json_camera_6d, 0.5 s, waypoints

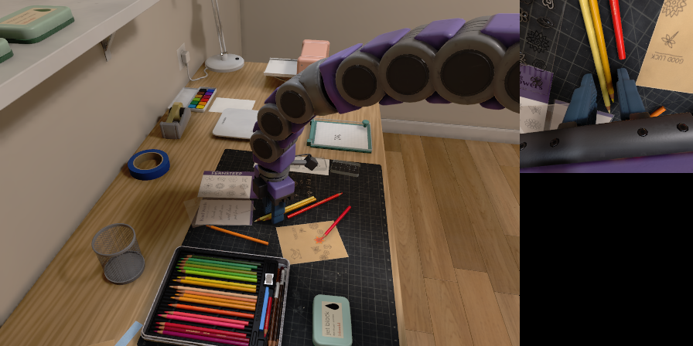R 32 96 882, 1 77 63, 48 55 -68, 28. Camera 651, -1 -77 -64
{"arm": {"position": [0.032, 0.096, 0.882], "rotation": [0.878, -0.314, 0.363, 0.479, 0.551, -0.683], "gripper": 0.028}}

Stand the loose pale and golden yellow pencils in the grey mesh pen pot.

{"arm": {"position": [0.032, 0.096, 0.882], "rotation": [0.878, -0.314, 0.362, 0.479, 0.551, -0.683], "gripper": 0.017}}
